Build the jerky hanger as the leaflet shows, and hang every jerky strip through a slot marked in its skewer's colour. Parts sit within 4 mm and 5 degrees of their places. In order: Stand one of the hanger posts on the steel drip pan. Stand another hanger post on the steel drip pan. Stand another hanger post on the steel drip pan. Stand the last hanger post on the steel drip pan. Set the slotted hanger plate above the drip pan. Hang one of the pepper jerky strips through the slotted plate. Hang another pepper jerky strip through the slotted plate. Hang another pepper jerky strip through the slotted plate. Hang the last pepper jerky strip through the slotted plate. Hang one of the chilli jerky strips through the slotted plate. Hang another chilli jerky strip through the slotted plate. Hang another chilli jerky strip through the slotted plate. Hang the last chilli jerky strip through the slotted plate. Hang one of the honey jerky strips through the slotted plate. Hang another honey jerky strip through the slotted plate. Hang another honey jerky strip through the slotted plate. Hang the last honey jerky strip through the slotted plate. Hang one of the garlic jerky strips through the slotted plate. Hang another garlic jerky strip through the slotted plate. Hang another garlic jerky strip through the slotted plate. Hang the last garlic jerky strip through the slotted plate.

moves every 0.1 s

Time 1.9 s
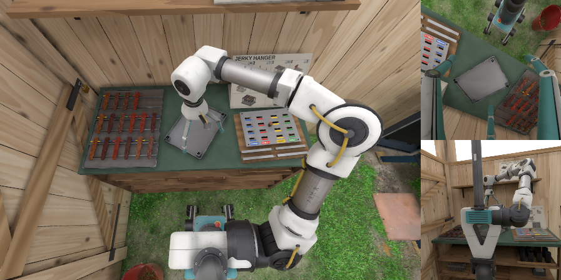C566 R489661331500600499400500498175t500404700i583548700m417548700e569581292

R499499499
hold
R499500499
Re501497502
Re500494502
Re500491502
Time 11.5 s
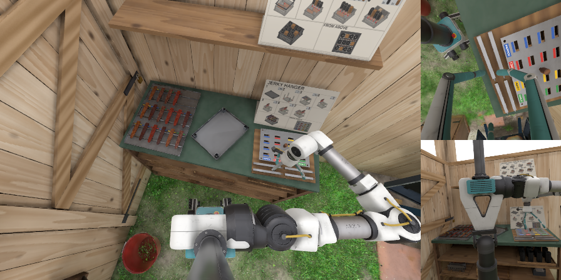C566 R595743317499600500582501557109t500478700i519511700m381569677e646660245

R528532490500471499500
R516531494500482499500e499506486
R507525497
R502515499
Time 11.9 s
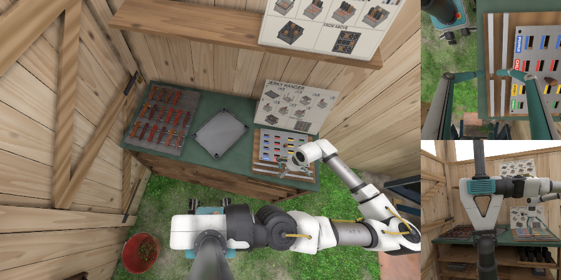C566 R603753315500600499564501577109t500478700i519511700m381569677e645662239

R499508499500499500500
R499503499
hold
hold
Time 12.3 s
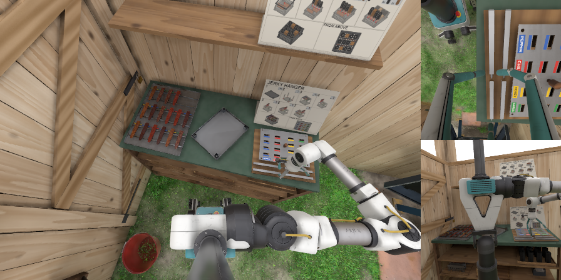C566 R603756315500600499564501577109t500478700i519511700m381569677e645662240

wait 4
R499498500
hold
hold
R499507500
R499516500501500499500
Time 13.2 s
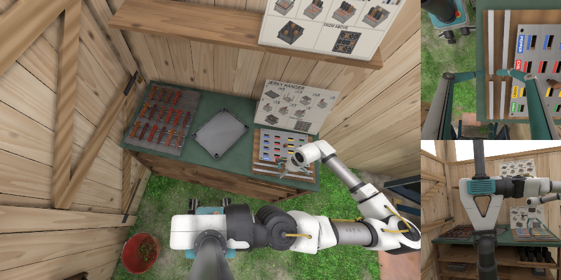C566 R603756315500600499564501577109t500478700i519511700m381569677e645662240

R499523500e502493507
R499524500
R499520500
R499515499
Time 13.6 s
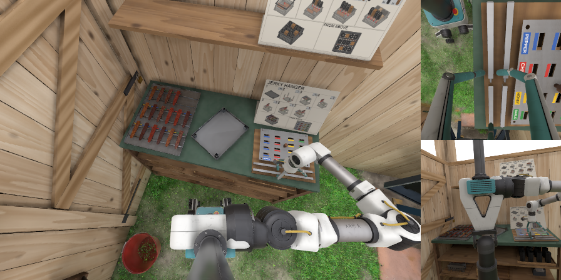C566 R603764315500600500564500577109t500478700i519511700m381569677e646660244

R499509499
R499505499
hold
hold
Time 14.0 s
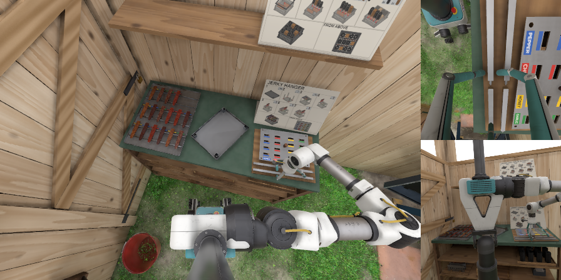C566 R603767315500600500564500577109t500478700i519511700m381569677e646660245

R499499499
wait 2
Rt500503501i497499501
hold
Rt500504501i497498501
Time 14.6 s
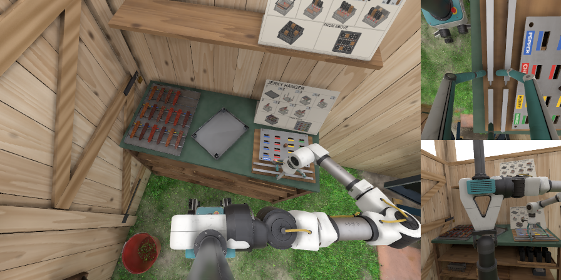C566 R603767315500600500564500577106t500480700i517510701m381569677e646660245

Rt500505500i496497500
Rt500506499i495497499
Rt500506499i495497499
Ri495497499
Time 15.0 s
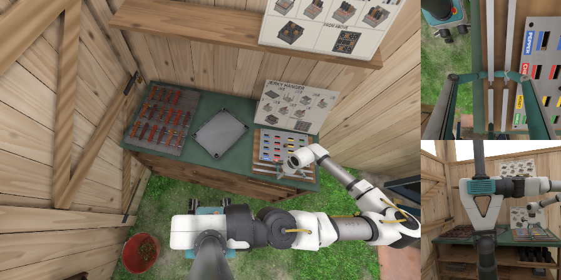C566 R603767315500600500564500577098t500487700i512508700m381569677e646660245

Rt500505499i495497499
Rt500507498i495496499
Rt500507498i495495499
Rt500507498i495494498
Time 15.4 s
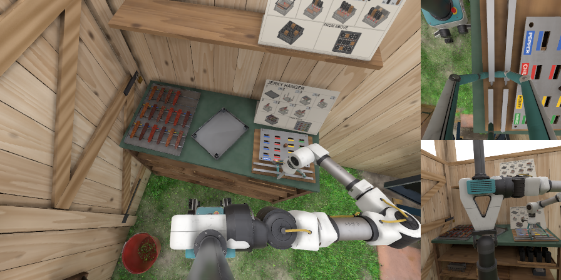C566 R603767315500600500564500577096t500489700i512508701m381569677e646660245

Ri495492498
Ri496491498
hold
R499497499
R498495499
R496488499
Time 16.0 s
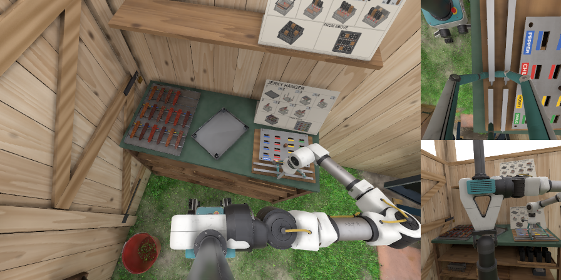C566 R603767315500600500564500577096t500489700i512508701m381569677e646660245

R494479500
R491469500
R489460501
R485453501
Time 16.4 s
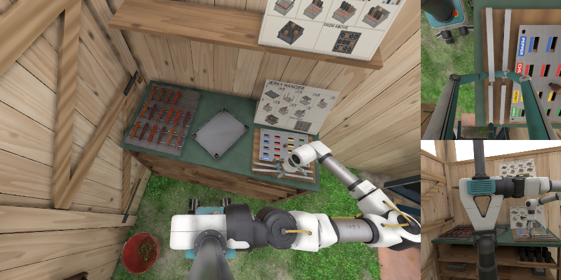C566 R601758316500600500564499577096t500489700i512508701m381569677e646660243

R481449502
R477448503
R474449503
R470451504
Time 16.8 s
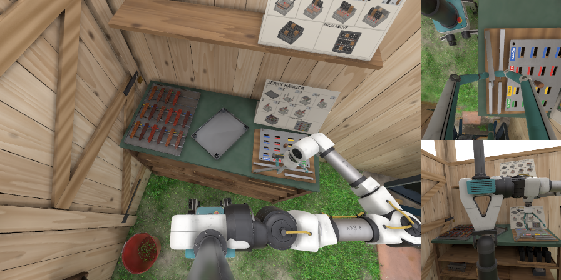C566 R595741317500600501564499577096t500489700i513507702m381569677e646658245

R468452505
R466454508
R464457511499501501500
R462462518500502501500
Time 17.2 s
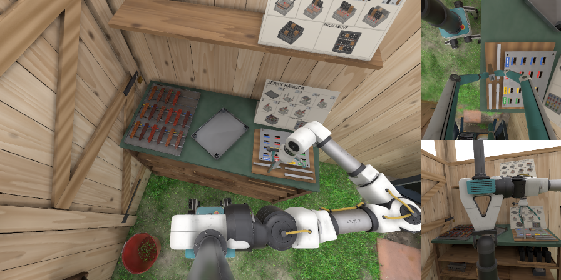C566 R584726319500600500564499577096t500490700i514507702m381569677e645654256

R462468526500504501500e490478549
R462475536500506500500e487475555
R463483545500508500500e482473558
R465490551500509500500
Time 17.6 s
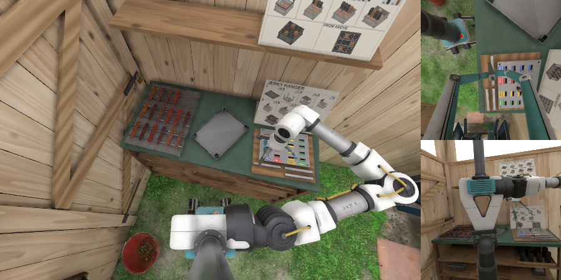C566 R572717330500600500568500573097t500490700i514507702m381569677e641646276

R466495555500509500500
R467498557500510500500
R467499558501510501500
R467500559501510501500e467490548
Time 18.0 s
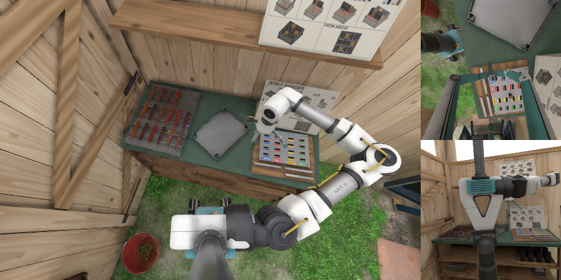C566 R561717349500600499576500565097t500490700i514507702m381569677e631640296

R468500559501510500500e465492546
R467500559501510500500e461491545
R467499558501511500500
R467500558502511500500
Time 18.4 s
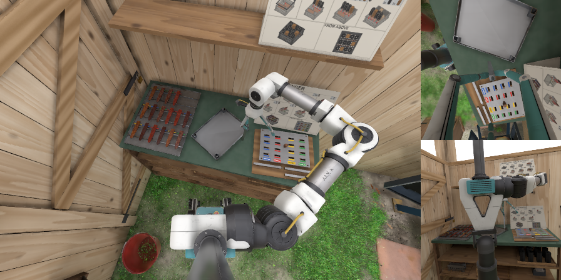C566 R550717369500600499583501555097t500490700i514507702m381569677e617637312

R468499558502510500500
R468500558502510500500
R469500557501510500500
R469501555501510500500
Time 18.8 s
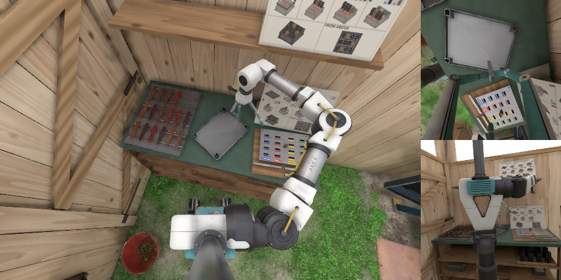C566 R540717389500600499590500544097t500490700i514507702m381569677e601637325

R470501552501510500500
R472502549502510500500
R474502546502509500500
R478502540502508500500
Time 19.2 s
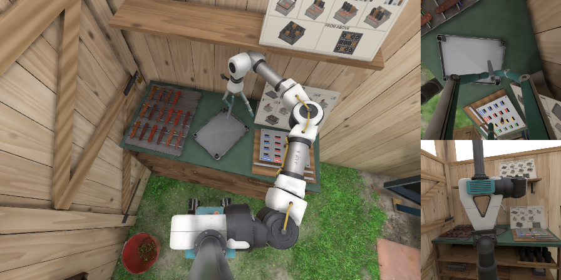C566 R531719406500600499594500534097t500490700i514507702m381569677e583640334

R481502533501507500500
R486501524501505500500
R490500515
R495499507
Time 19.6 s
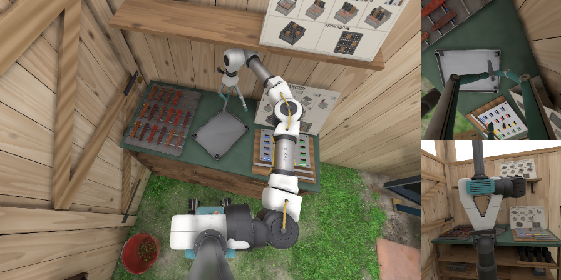C566 R526720416500600499596501528097t500490700i514507702m381569677e571644338

R497498503501501500500
hold
hold
hold
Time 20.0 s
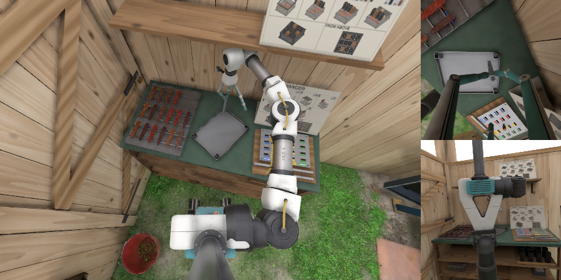C566 R526720417500600500596500527097t500490700i514507702m381569677e569644338

hold
hold
hold
R499498497
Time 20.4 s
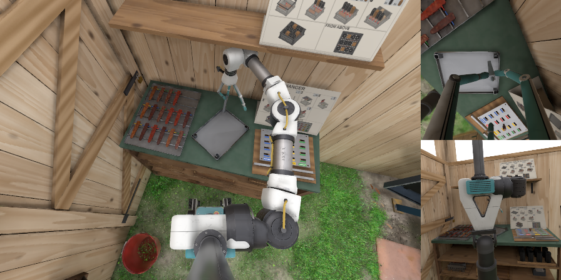C566 R525720417500600500596500527097t500490700i514507702m381569677e569644338

hold
hold
hold
hold
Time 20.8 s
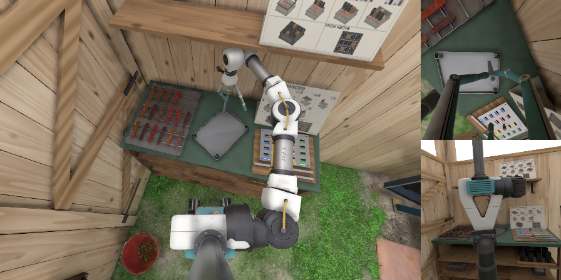C566 R525720417500600500596500527097t500490700i514507702m381569677e570644338

hold
hold
hold
hold
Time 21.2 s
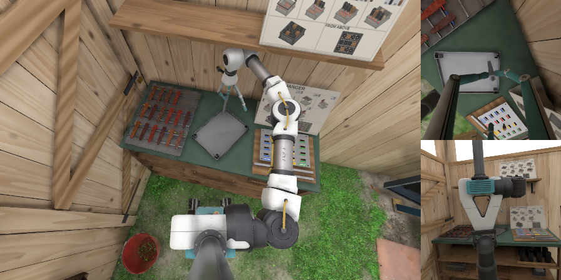C566 R526720417500600500596500527097t500490700i514507702m381569677e570644338

hold
hold
R499499499
R499500501501501499500
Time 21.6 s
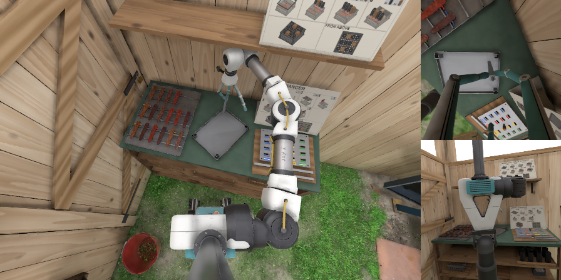C566 R525720417500600500596500527097t500490700i514507702m381569677e570644338

R498501503501502498500
R497501505502503498500
R497501507502504498500
R497501509502505498500
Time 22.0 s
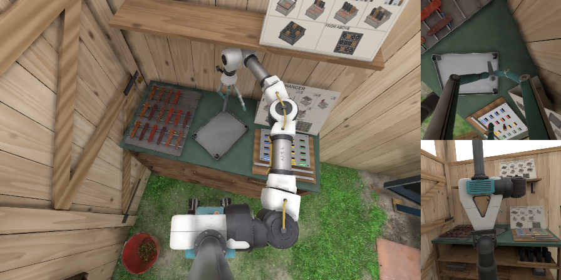C566 R525720419501600501597498524097t500490700i514507702m381569677e567644339

R497502510502505497500
R496502510503505497500
R496503509503505497500
R497503508503504498500
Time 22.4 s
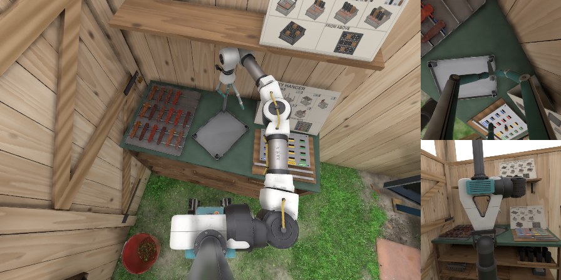C566 R525722423505600504598495518097t500490700i514507702m381569677e562645340

R498503505502503498500
R499503503501502499500
R499504501
R500506499
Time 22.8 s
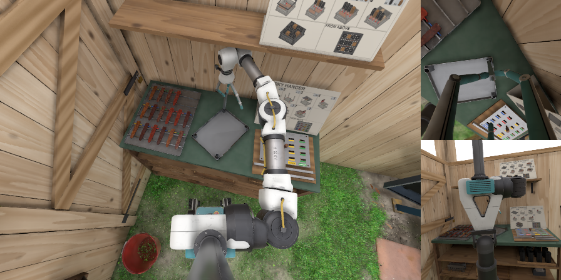C566 R525723425506600505599493515097t500490700i514507702m381569677e559646340

R500507498
R499507498
R499504498
hold
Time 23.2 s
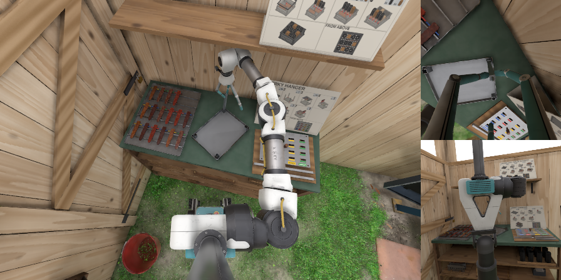C566 R525726425506600505599493515097t500490700i514507702m381569677e559648340

hold
hold
R499506498
R499513498
R499518498
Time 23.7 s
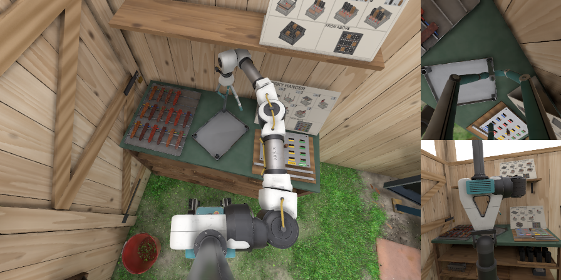C566 R525728425506600505599493515097t500490700i514507702m381569677e559649340

R499517499
R499511499
hold
R499501498
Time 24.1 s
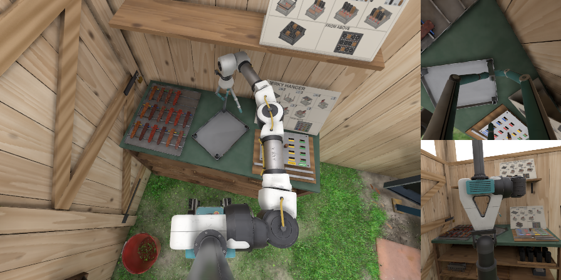C566 R525733425506600505599493515096t500490700i514507702m381569677e559651340

hold
R499500498
hold
Rt500497499i504502500
hold
Ri503502499
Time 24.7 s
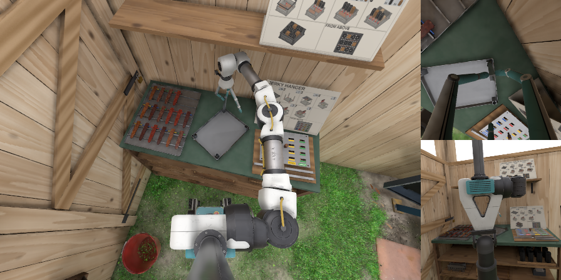C566 R525733425506600505599493515100t500488699i517508702m381569677e559652341

Rt500496500i503502499
Rt500495501i501502499
Rt500494501
Rt500494501i500501499
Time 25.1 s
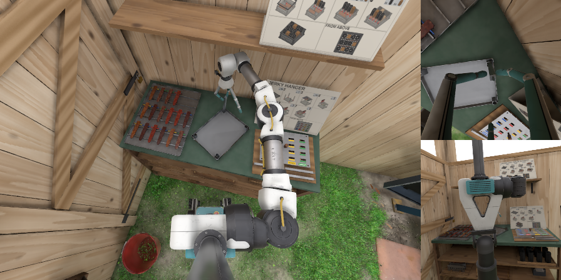C566 R525733425506600505599493515106t500482699i519510701m381569677e559652341

Rt500496500
hold
hold
hold
R499489498
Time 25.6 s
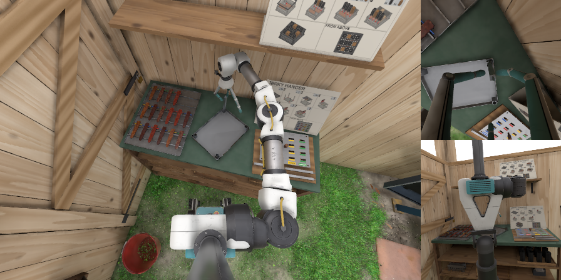C566 R525733425506600505599493515108t500478699i519511700m381569677e559652340

R500478497
R505466492
R514462484500498500500
R528471472500496500500e553475488
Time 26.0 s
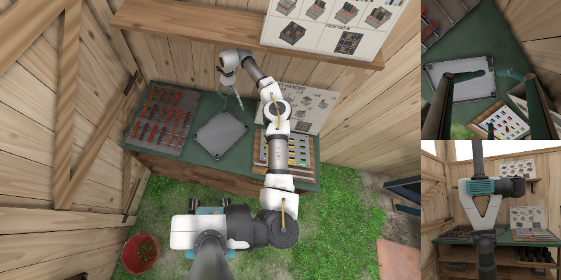C566 R528723422506600505598493516109t500478699i519511700m381569677e564646340

R540483460499494501500e568477482
R548494452499492501500e577485475
R550498449498492501500e574490470
R550499449498491501500
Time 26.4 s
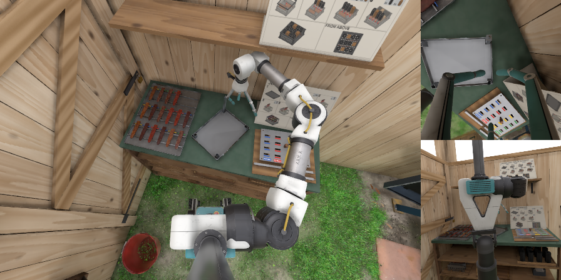C566 R543721408505600506597494525109t500478699i519511700m381569677e588639332

R550498449498492501500
R550499449498492500500
R550499449499492500500
R550501450498491500500
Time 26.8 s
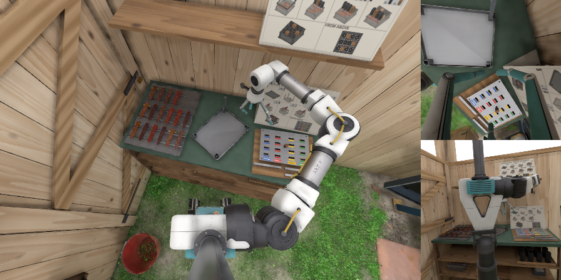C566 R560721391504600505594495534109t500478699i519511700m381569677e609638319

R550503450498491501500
R550505450498492500500
R549508450498492500500e544508448
R549510450498492500500
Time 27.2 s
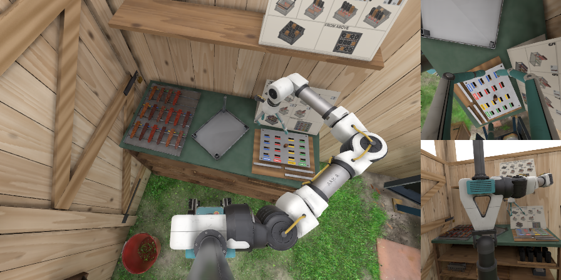C566 R577723375503600504590496543109t500478699i519511700m381569677e626640303

R549513451498492500500
R548515451498492500500
R549517452499491500500
R548517452499491500500
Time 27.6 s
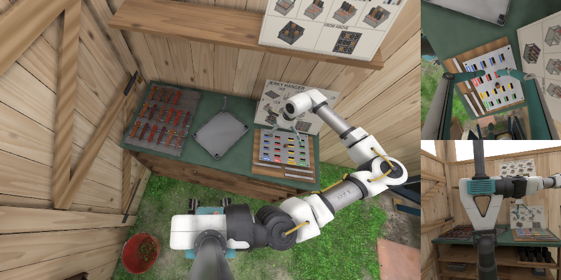C566 R594729359502600504585497552109t500478699i519511700m381569677e637645284

R549517451499492500500
R548516451498492500500
R548517452498492500500
R548517452498492500500
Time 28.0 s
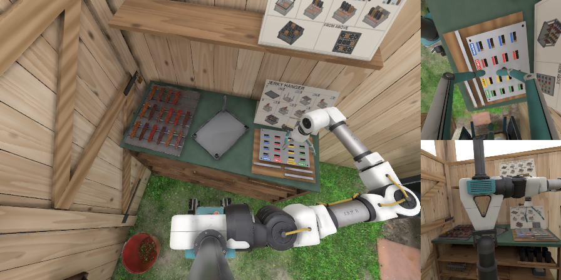C566 R610735344501600502580498560109t500478699i519511700m381569677e644653263

R548517452499492500500
R548516451499492500500
R549516451499492500500e498522439
R549517451499491500500
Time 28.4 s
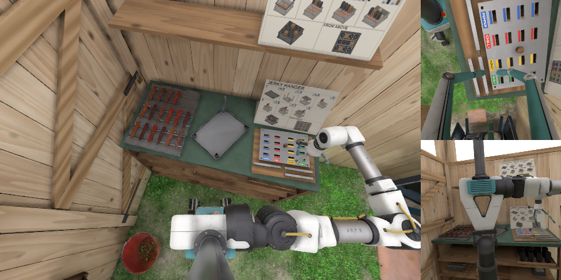C566 R627741328500600502574499567109t500478699i519511700m381569677e645659242

R548517452499491500500
R548518452499492500500
R546519454499492499500
R539525461499494499500e491510466
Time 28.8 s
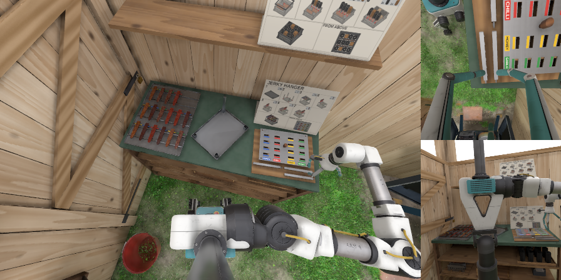C566 R643748313500600501567500574109t500478699i519511700m381569677e643665225

R529530470499495499500e493509478
R517530482
R508525492
R501517497
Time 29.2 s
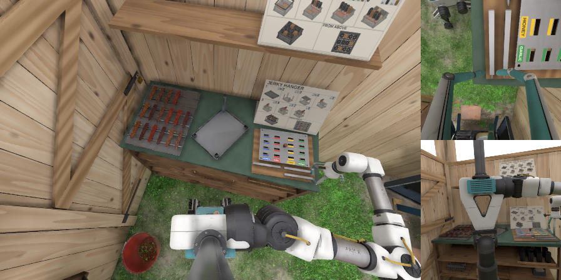C566 R649758307500600500564500577109t500478699i519511700m381569677e641668219

R499509499
hold
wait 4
R499499500
R498499501
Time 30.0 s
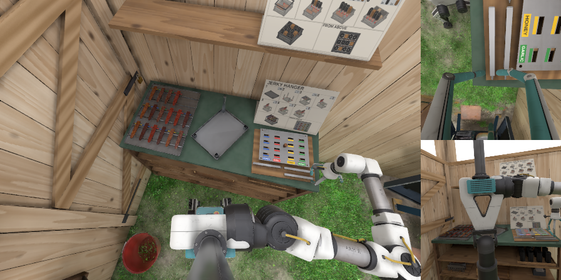C566 R649759307500600500564500577109t500478699i519511700m381569677e641667220

hold
hold
hold
hold
R500505501500499500500
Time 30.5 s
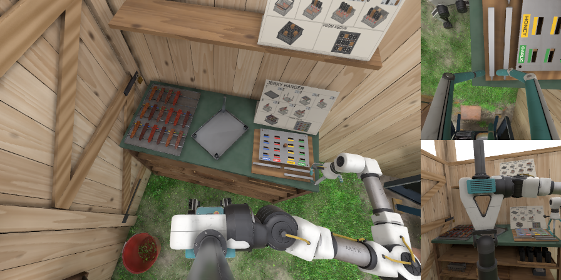C566 R649760307500600500564500577109t500478699i519511700m381569677e641667220

R500511503
R500515503
R500516502500499500500
R500514500
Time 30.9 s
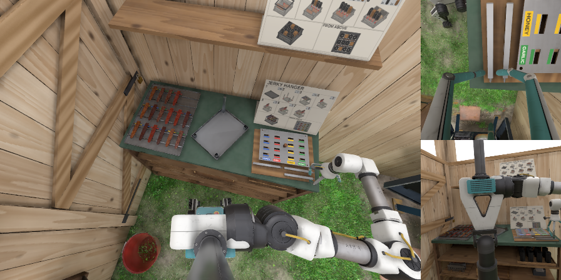C566 R649764308500600500564500577109t500478699i519511700m381569677e642667222

R499511499
R499507499e500504501
hold
hold
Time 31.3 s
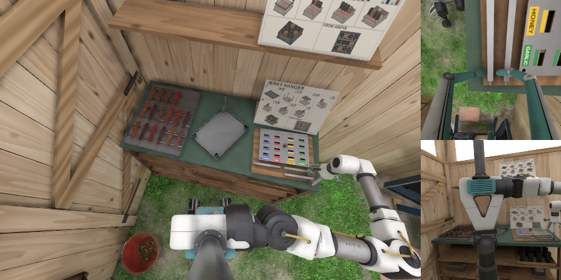C566 R650767308500600500563500578109t500478699i519511700m381569677e642667223

hold
hold
R498499500t500503501i497499501
hold
Rt500503501i496498501
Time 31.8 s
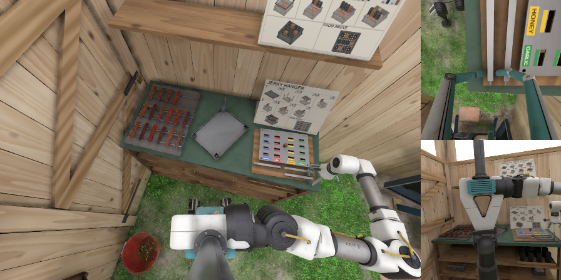C566 R649767308500600500563500578105t500480700i517510701m381569677e642667223

Rt500505500i495497500
Rt500505499i495497499
Rt500506499i494497499
Rt500505499i495497499
